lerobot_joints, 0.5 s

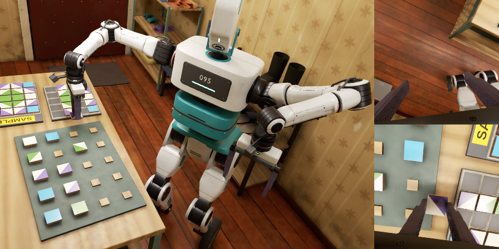R joints 113 98 -118 113 -94 86 48, 326 -484 71, 0 0 -100, -53 -85 0, 45. L joints -23 127 29 118 -59 76 -139, 374 303 216, 0 0 -100, 0 -100 0, 128. Torso joints 322. Base. Camera 1168 379 971, -74 -30 -60, -49 86 17
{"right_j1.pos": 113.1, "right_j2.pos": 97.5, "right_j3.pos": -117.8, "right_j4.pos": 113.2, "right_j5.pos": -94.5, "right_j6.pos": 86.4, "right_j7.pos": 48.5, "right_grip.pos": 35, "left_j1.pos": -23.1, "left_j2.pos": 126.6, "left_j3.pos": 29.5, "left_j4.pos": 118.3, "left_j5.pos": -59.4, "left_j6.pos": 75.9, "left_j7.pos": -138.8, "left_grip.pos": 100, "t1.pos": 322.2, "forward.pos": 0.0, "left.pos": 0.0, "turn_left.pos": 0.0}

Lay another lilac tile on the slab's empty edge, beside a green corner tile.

{"right_j1.pos": 115.4, "right_j2.pos": 106.4, "right_j3.pos": -115.1, "right_j4.pos": 96.7, "right_j5.pos": -96.8, "right_j6.pos": 90.3, "right_j7.pos": 24.9, "right_grip.pos": 27, "left_j1.pos": -23.4, "left_j2.pos": 126.7, "left_j3.pos": 29.3, "left_j4.pos": 118.5, "left_j5.pos": -59.7, "left_j6.pos": 75.6, "left_j7.pos": -138.6, "left_grip.pos": 100, "t1.pos": 324.4, "forward.pos": 0.0, "left.pos": 0.0, "turn_left.pos": 0.0}
